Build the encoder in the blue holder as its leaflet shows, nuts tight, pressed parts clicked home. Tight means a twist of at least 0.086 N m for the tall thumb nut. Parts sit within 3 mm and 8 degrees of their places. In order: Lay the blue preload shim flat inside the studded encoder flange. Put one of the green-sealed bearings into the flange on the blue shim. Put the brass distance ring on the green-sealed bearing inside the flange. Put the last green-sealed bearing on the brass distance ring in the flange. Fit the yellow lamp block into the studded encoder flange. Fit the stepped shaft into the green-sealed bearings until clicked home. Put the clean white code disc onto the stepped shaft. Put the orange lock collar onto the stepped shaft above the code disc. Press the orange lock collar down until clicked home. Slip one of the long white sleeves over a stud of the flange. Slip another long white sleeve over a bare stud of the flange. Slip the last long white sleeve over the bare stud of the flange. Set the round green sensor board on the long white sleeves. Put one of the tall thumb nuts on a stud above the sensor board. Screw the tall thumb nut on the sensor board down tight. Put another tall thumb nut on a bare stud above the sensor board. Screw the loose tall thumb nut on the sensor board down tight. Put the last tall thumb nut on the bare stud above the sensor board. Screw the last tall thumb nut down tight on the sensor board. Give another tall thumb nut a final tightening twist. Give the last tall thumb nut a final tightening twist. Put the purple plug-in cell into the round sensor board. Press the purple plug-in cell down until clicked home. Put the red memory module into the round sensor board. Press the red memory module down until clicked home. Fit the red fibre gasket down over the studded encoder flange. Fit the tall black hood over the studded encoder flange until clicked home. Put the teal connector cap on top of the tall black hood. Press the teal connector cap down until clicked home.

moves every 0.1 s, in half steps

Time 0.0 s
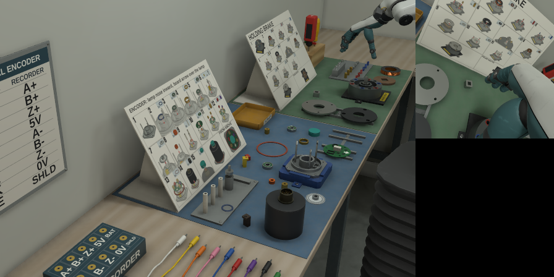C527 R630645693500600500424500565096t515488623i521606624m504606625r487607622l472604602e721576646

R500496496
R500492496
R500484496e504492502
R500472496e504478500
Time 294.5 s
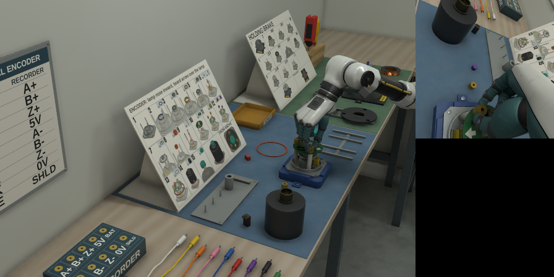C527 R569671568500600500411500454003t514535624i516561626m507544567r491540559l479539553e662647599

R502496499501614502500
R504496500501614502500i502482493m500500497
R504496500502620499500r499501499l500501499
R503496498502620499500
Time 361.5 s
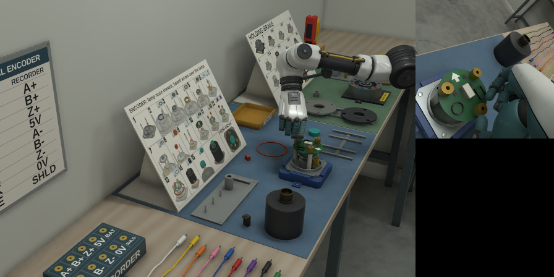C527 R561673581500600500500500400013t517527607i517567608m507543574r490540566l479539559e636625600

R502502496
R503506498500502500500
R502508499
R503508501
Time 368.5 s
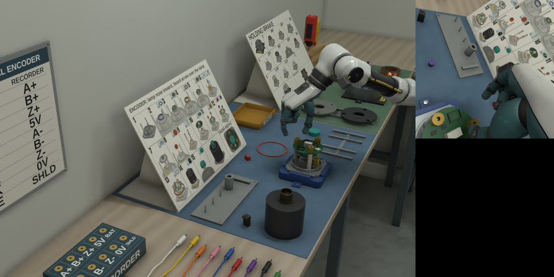C527 R559664577500600501402500478023t515520625i515573625m507544574r490540566l479539560e656644597

R486496469500502500500t500502500i500495500
R483496464t500503500i500496500
R482498459t500504499i500495499
R481500458t501516496i502484496m500500498r500500498l500501498
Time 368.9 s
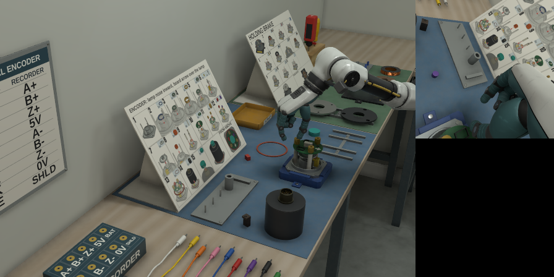C527 R555664569500600500402500479015t515525624i516566625m507543574r490540566l479539560e653643588

R479504457t500505499i500495499m499500500r500500499l500500499
R479508457t500497501i499505501r500500501l501500500
R480514459m500500501r500500501l500500501
R480518459
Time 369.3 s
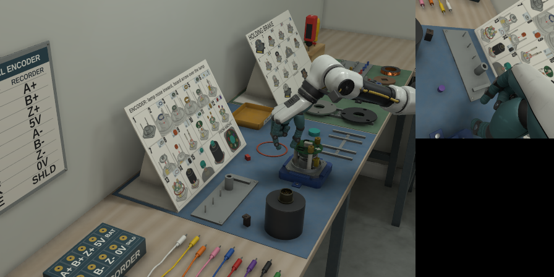C527 R550667561500600501402500479015t515526624i515567625m506544574r490540566l479539559e649641579

R482524462
R483526461500502500500
R484530463
R484530465
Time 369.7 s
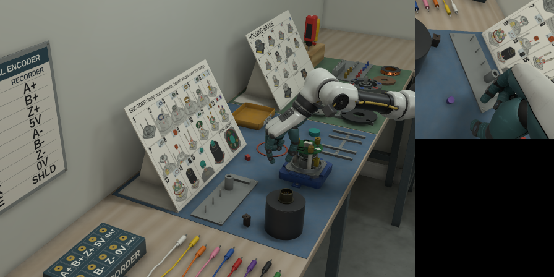C527 R546674553501600500402501480016t515525625i515568625m506544574r490540566l478539560e647638571

R486528469
R488524472
R489522474
R491520477
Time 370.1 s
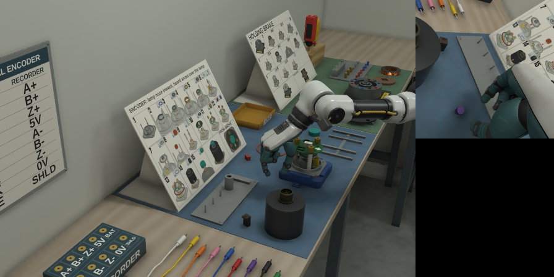C527 R543680547501600500402501480016t515525625i515568625m506544574r490540566l478539560e645635566

R494518483
R496516489
R498516492
R501514495
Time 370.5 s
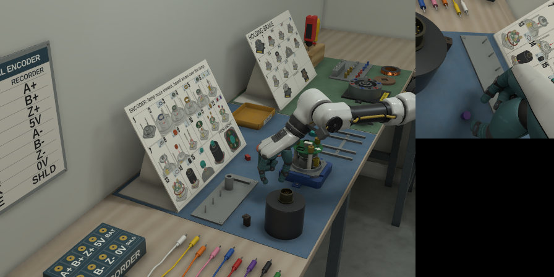C527 R541684545501600500402501480016t515525625i515568625m506544574r490540566l478539560e643633564

R502510496
R503506498
hold
hold
hold
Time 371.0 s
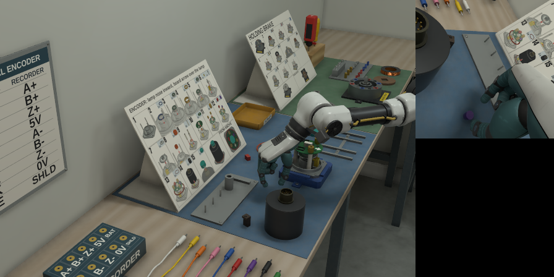C527 R541686545500600500402500480016t515525625i515568625m506544574r490540566l478539560e643633564

R504508500
R504522500498500501500
R504532500
R504532500
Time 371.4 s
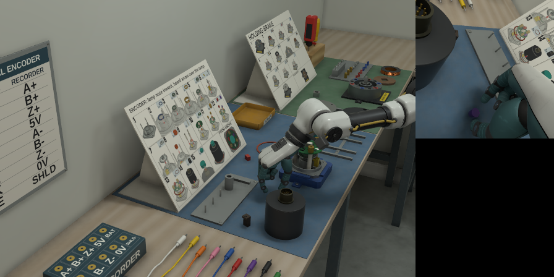C527 R542691545500600500402500480016t515525625i515568625m506544574r490540566l478539560e643633564

R504524500
R503514498
R502504499
hold
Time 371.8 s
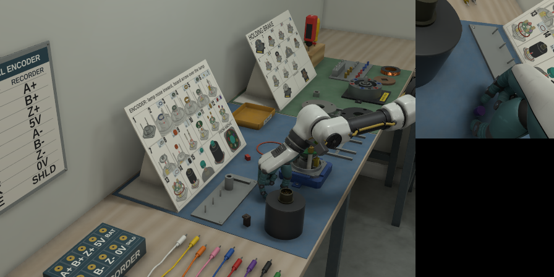C527 R542695545500600500402500480016t515525625i515568625m506544574r490540566l478539560e643632564

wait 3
Rt500506500i500495500
Ri501490500
Rt500506500i501493500
Rt500505500i500495500
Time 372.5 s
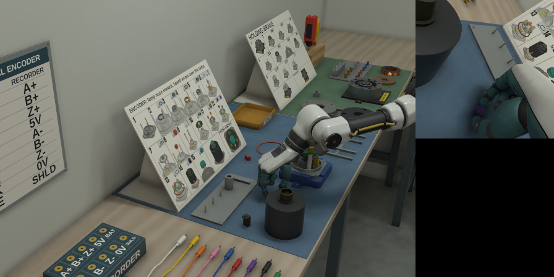C527 R542695545500600500402500480007t515531625i516561625m506544574r490540566l478539560e643632564

Rt500505500i500497500
Rt500502499i500497499
Rt500506498i501493498m500500499r500500499l501500499
Rt501510496i502490496m500500497r500500497l501500497
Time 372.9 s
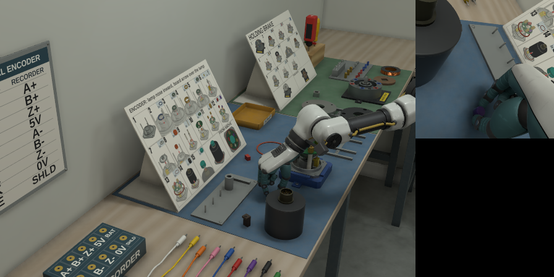C527 R542695545500600500402500480004t515533624i516559625m506544574r490540566l479539559e643632564

Rt501511497i502490497
Rt501511497i502489497m500500497r500500497l501500497
R503492498m500500497r500500497l501500498
R504478500m500500497l500500498
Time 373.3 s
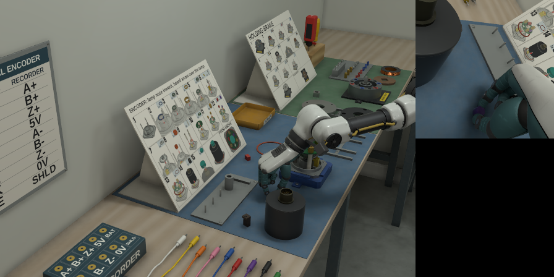C527 R542694545500600500402500480002t515534624i517558626m507544570r490540562l479539556e643633564

R505462501501504502500m500500497r500500497l500500498
R512448512501512502500
R522442524500524500500m500500497r500500497l500501498
R536442544500540500500
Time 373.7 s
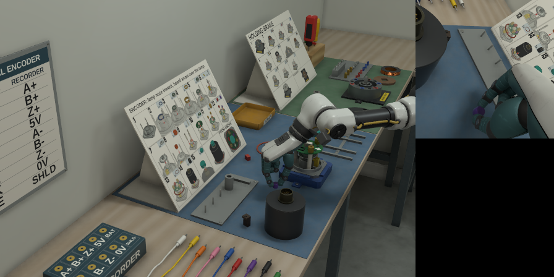C527 R544685547499600500401499489002t515534624i517558626m507544567r491540559l479540553e647637565

R545440559500554500500m500500497r499501498l500501498
R555434572500566500500
R560426580500574500500
R562428579500576500500m500501498r500501499l500501499
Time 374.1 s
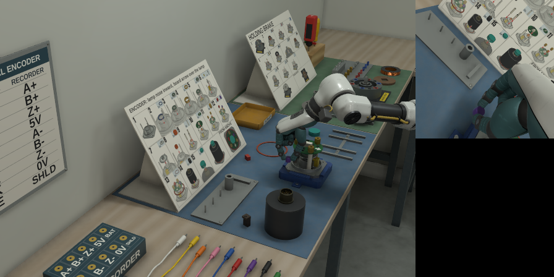C527 R554672562499600499405499532002t515534624i517558626m507544564r490541557l479541552e655644569

R557436575501570497500
R550456568501562497500
R547472563502558499500r500502499
R542494554502552499500
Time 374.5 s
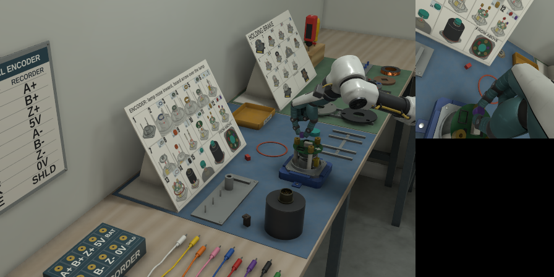C527 R565663576499600499430499571003t515534624i517558626m507545562r490542556l478541551e656645573

R534508545502542499500
R522520529501528497500
R514522515499514498500
R507514503500506500500
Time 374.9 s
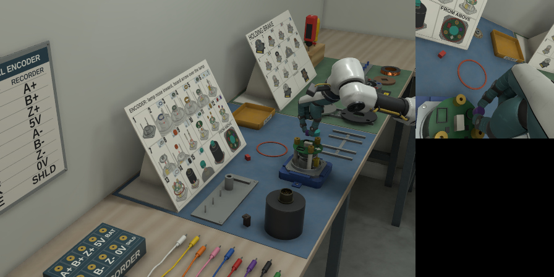C527 R569667583499600499447500585003t515534624i517558626m507545562r490543556l478541551e657646576

hold
hold
hold
hold
R502502499503500501500
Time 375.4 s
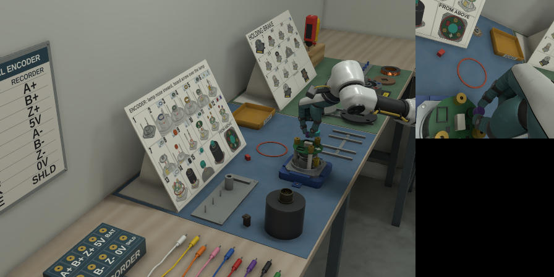C527 R569668583499600500448500585003t515534624i517558626m507545562r490543556l478541551e658646575

R500508500
R500510500504498502500
R501508502504498502500t502510497
R503506501
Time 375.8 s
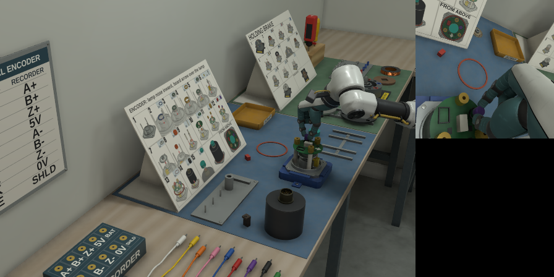C527 R569670584498600502447497585003t515534624i517558626m507545562r490543556l478541551e659647575

R502504499
R503504498
R503504498
hold
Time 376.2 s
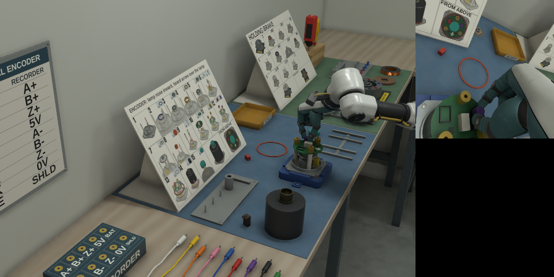C527 R569672584498600503447497585003t516534624i517558626m507545562r490543556l478541551e659647575

R502498499
hold
hold
Rt501505499i501495498
Rt500501500i500500501
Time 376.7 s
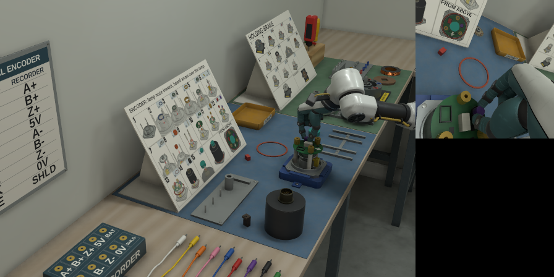C527 R569672584498600503447497585003t516534624i517558626m507545562r490543556l478541551e659647575

Rt500498500i500502500
Rt500496500i499504500
Rt500494500i499506499m500500502r500499502l500499501
Ri499506499m500499507r500496503l501497503
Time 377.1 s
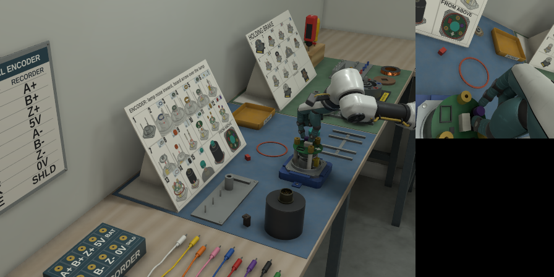C527 R569672584498600502447497585008t516530624i516561626m507545562r490543556l478541551e659647575

Rt499499500i499503500m500499505r500499505l501498505
Rm500499507r500499503
R503492498m500500505r500501505
R502486499499500498500m499500505l500500502
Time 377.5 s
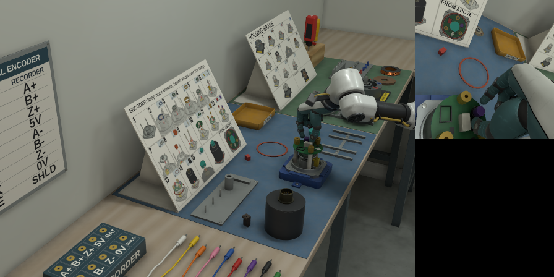C527 R569672584498600503447497585012t515528624i515566626m507543571r490541561l479539556e659647575

R502482499498500497500
R502480499496500498500m500500502r500500502l500500502
R502484499496500498500
Rl500500502
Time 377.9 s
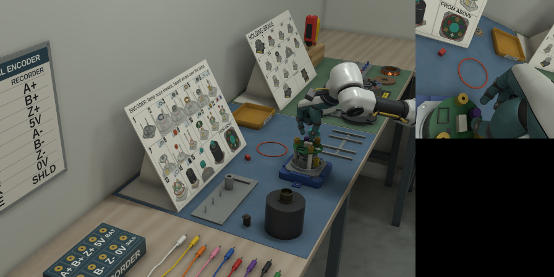C527 R569669584500600501447499585011t515528624i515566626m506543574r490541564l479539558e658646576

Rr500499501
hold
hold
Rt500505500i500494500
hold
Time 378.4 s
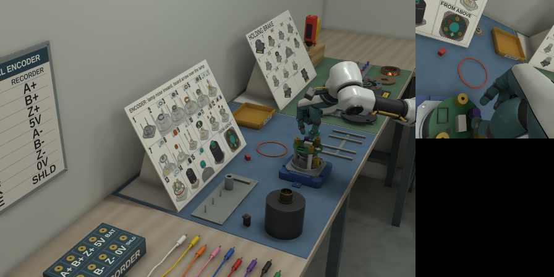C527 R569669584500600500447500585008t515530625i515563626m507543574r490540566l478539559e657646576

Rt500505500i501493500
Rt500505500i501493500
Rt500505500i501493500
Rt500505500i501493499
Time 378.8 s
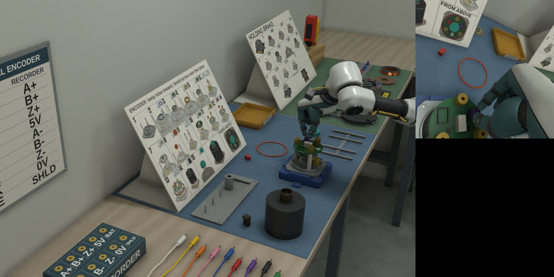C527 R569669584500600500447500585000t515537625i516555626m507543574r490540566l478539559e657646576

Rt500505500
Rt500505500
Rt500503500
Rt500506498i501494498m500500499
R503500498t500505498m500500497r500500498l501500498
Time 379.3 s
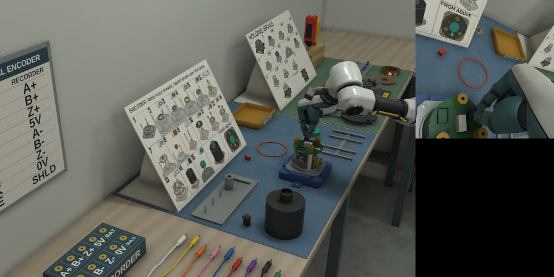C527 R569669584500600500447500585000t515540625i517552626m507543574r490540566l478539559e657646576

R503506498r500500497
R503510498m500500497l501500497
R503514498t501506498i501493498m500500497r500501498l500501498
R503520498t501507498i501492498r500501498
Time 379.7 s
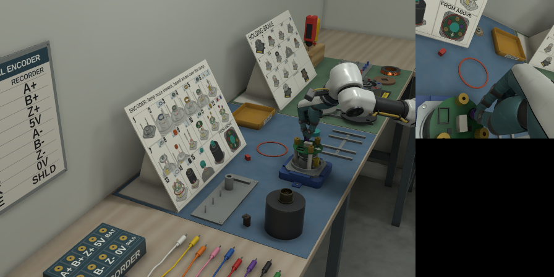C527 R569669584499600500447499585000t515541624i517551625m507544570r490540563l479539556e658646576

R503524498l500501499
R503526498t501508497i501492497m500500499r499500498
R504534500t502509497i502491497m500500499l500500499
R504538500t502510497i502490496m500501498r500501498l500500498
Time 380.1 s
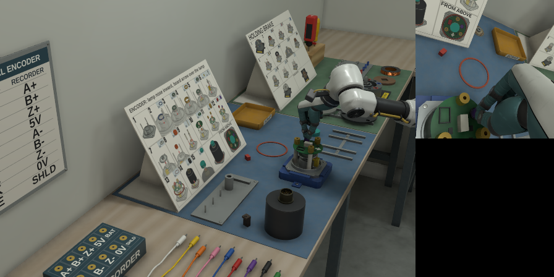C527 R569670584498600500447499585000t514540624i517550625m507544568r490541561l479540555e658646576

Rt502511497i502489496m500501498r500501498
R503532498t502512496i502487495m500500497r500501498l500501498
R502522499t502513495i502485494m500500498r500501498
R502512499t502514495m500500498r500501498l500501498
